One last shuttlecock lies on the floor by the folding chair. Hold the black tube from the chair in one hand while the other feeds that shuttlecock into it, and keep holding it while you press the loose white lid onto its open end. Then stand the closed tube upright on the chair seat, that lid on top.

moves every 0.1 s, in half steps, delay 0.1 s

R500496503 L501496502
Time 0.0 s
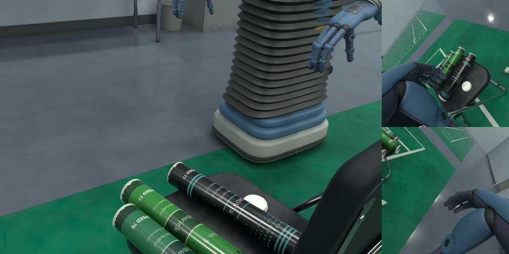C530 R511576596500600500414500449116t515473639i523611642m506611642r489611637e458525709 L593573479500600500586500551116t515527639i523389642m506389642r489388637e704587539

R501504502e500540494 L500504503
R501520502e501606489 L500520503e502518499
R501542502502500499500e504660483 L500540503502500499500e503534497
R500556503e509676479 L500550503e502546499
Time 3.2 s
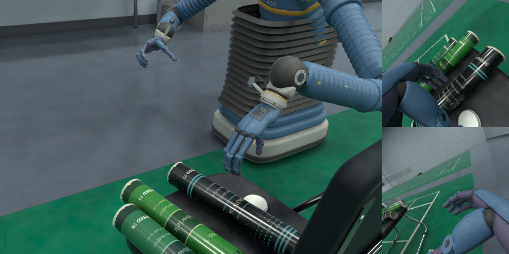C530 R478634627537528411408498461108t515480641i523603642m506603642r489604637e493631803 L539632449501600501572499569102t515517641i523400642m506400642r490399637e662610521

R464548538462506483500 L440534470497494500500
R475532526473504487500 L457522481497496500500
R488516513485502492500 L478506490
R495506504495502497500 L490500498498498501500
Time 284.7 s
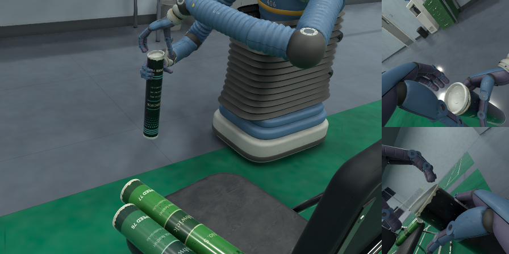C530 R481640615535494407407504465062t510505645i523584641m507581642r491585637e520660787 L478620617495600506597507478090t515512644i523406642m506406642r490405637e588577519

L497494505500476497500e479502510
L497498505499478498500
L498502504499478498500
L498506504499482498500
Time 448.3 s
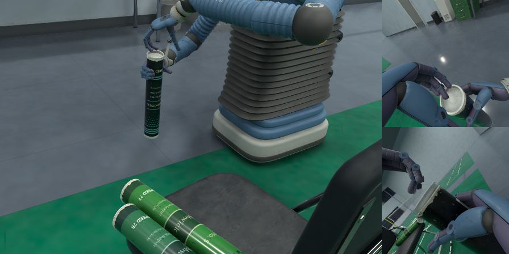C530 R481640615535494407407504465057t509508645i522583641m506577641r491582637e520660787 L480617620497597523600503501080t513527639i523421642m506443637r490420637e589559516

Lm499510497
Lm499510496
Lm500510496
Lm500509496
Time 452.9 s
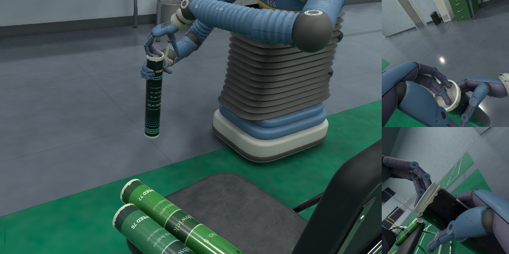C530 R481640615535494407407504465057t510509646i521584641m506577641r490582637e520660787 L481623620496597524600504501074t513527639i523421642m506454639r490420637e590564516

Li500501500r500501501
L501500502
Li500502500r499501501
hold
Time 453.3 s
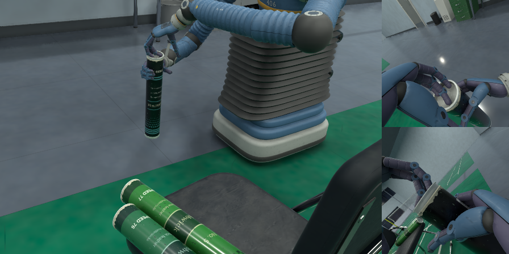C530 R481641615535494407407504465057t509509646i521584641m506577641r490582637e520660787 L481624620496597524600504501074t513527639i523421642m506454639r490421638e590564516

hold
L503500500499500498500i500502501r499499500
Li500501501r500498499
L501500502497500497500r500497499e491494502
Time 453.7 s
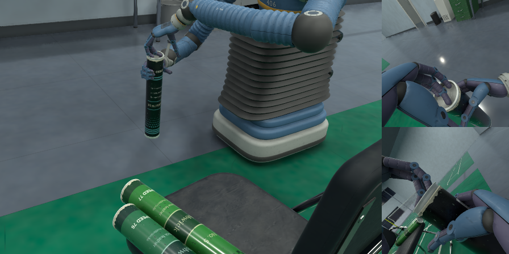C530 R481641615535493407407504465057t509509645i521584641m506577641r490582637e520660787 L481624620496597524600504501074t513527639i523422643m506454639r489422638e590564516

Lr501497498e488492505
L501500502496500498500i499501499
L501500502496500498500i499501498r501499500
L501500502496500498500r500501502
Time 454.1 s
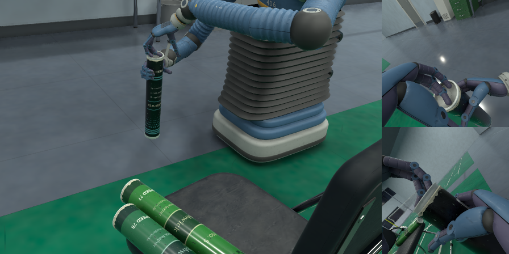C530 R481641615535493407407504465057t509509645i521584641m506577641r490582637e520660787 L481624620497597522600503501074t513527639i523422642m506454639r490419636e589562516

L501500502496498498500i499500499
L503500500497498497500i500500501r499503501
Li500499502r499503501
L502500499499500498500i501501502r499501500
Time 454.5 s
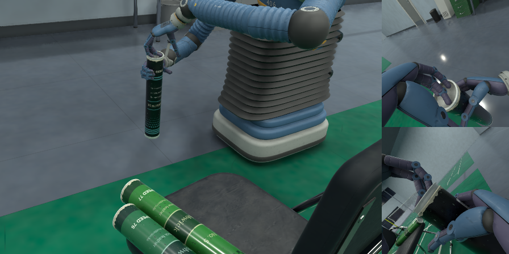C530 R481641615535493407407504465057t509509645i521584641m506577641r490582637e520660787 L481624621498598520600502501074t513527639i523422641m506454639r489421638e587562517

Li501501502r500499500
Rt501522501r501494499
hold
Li499500500r500499499
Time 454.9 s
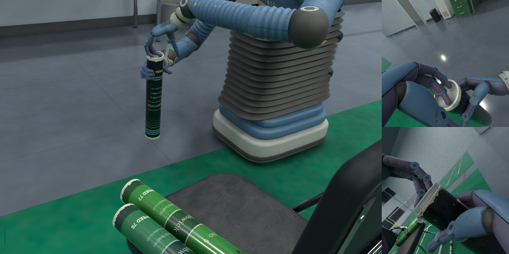C530 R481641615535493407407504465056t508510646i521584641m506577641r490582637e520660787 L481624620498598520600502501074t513527639i524422643m506454639r489422638e587561517

Li498499499
L501502502499500498500i497498498r500498499
L501504502i498497497r500499500
L500506500497500497500
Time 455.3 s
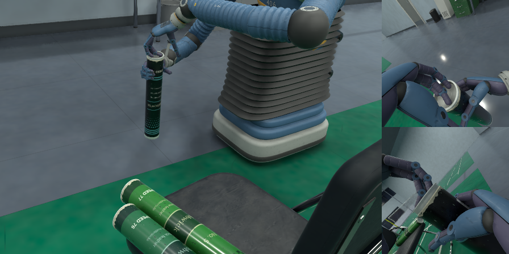C530 R481641614535493407407504464055t508510646i521584641m506577641r491582637e520660787 L481624621498598520600502501074t513527639i522422641m506454639r489420637e587561517

L500506500i501497500r500501501
Rt503521500m501496499 L501506502496500498500i502500502m499499501
Li503505502m498498502r500501502
Li503507502m498497503r500500501
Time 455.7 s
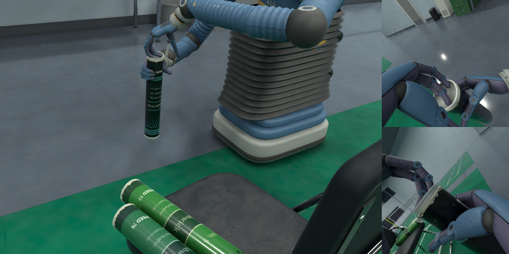C530 R481641615535493407407505464057t508509645i521584641m507577641r491581637e520660787 L481625621498598517600502501074t513527639i522421641m506455639r490421638e586561518

Li503507502m499496504
Rt505523501m500497499 Li501505502m501496504r499498499
L501506502i499501502m502495503r499496498
Li496496501r498495498
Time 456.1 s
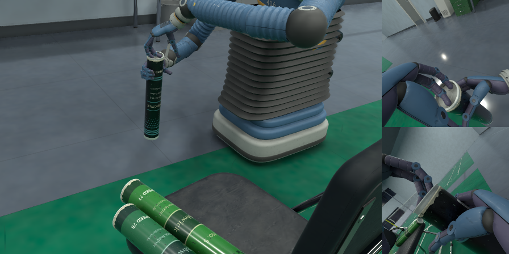C530 R481641615535493407407504465058t507508645i521583641m507577641r491582637e521661787 L481624621498598517600502501072t513527639i525426643m505454641r490422638e586561518

Li495493499m503494501r499494499
Rt506523502i500480498 Li495492498
L503506500i496493498m502496501r500498502
L504506502500500500500i499494498m499498502r501502503
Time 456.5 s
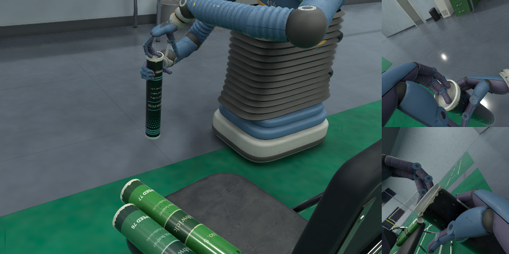C530 R481641615535493407407505464056t509509646i521584641m507577641r491581637e520660787 L481625621498599517600502501076t513527639i520419642m507452639r489418636e586561518

Li503499499m498500502r501506503
L504506502500500503500i505504501m498502502r501507502
Li505507503m498504502r500503500
L503508503500500503500i504507502m499503502r500498499
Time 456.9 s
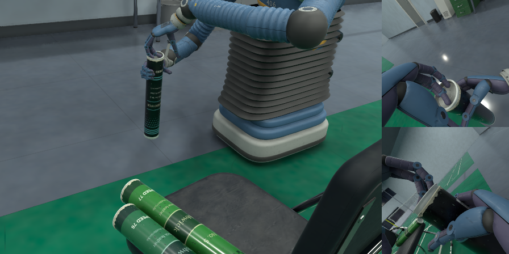C530 R481641615535493407407504465056t509510646i521583641m507577641r491581637e521660787 L481625620496599517600504501074t513527639i523420641m505455639r490425639e586562517

Li503507502m500500502
L505508503498502501500i502505502m501496503r499493498
L505508503498502501500i499502501m502492502r498492498
Li496500500m502491502r497492498
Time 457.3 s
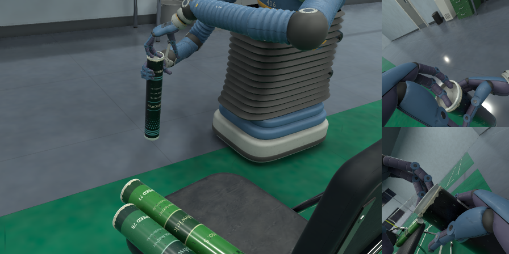C530 R481641615535492407406504465055t508510646i521583641m507577641r491581637e521661787 L481625620493599516600507501071t513527639i526424644m505457640r490422637e587563517

L505508503500500500500i495499498m503491501r497493500
L504508502i495497497m502491502r498497502
Li496496497m501493503r501503503
Li498497498m499498504r503506503
